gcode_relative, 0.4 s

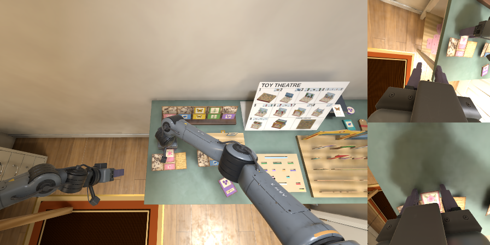R 406 80 14, -2 0 -100, 6 -100 0, 56. L 268 300 137, 17 -31 -94, -1 -95 31, 36. Base. Head 0 69. Camera 216 0 890, 36 0 -93, 0 -100 0

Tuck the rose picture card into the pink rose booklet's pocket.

T1 G91 G1 X2.9 Y-0.5 Z0.8 A0.5 B-4.2 C0.1 S55.9
